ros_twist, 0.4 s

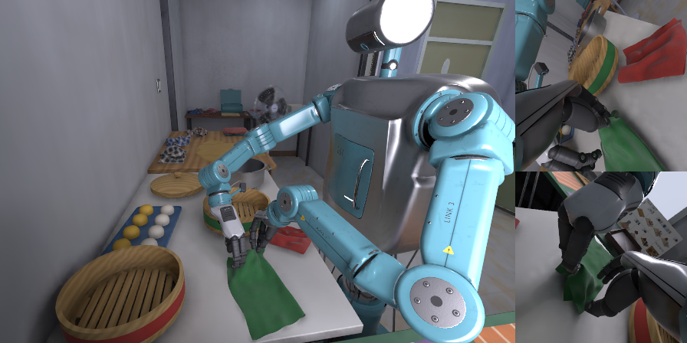R 461 60 827, -1 4 -100, -25 97 4, 50, tips 15 14 124, 21 79 125, 4 79 125. L 392 45 839, 26 3 -97, -23 97 -4, 0, tips 13 -39 125, 21 -51 126, 5 -51 125. Base. Camera 510 601 1274, -18 -92 -36, -98 18 3

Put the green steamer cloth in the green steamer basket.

right_twist: {linear: {x: -0.015, y: -0.001, z: -0.002}, angular: {x: 0.11, y: 0.02, z: -0.12}}
right_gripper: {position: 0.050}
right_thumb: {thumb_x: 0.000, thumb_y: 0.000, thumb_z: 0.000}
right_index: {index_x: 0.000, index_y: 0.000, index_z: 0.000}
right_middle: {middle_x: 0.000, middle_y: 0.000, middle_z: 0.000}
left_twist: {linear: {x: 0.000, y: 0.000, z: 0.000}, angular: {x: 0.02, y: -0.10, z: 0.00}}
left_gripper: {position: 0.000}
left_thumb: {thumb_x: 0.000, thumb_y: 0.000, thumb_z: 0.000}
left_index: {index_x: 0.000, index_y: 0.000, index_z: 0.000}
left_middle: {middle_x: 0.000, middle_y: 0.000, middle_z: 0.000}
cmd_vel: {linear: {x: 0.000, y: 0.000}, angular: {z: 0.000}}
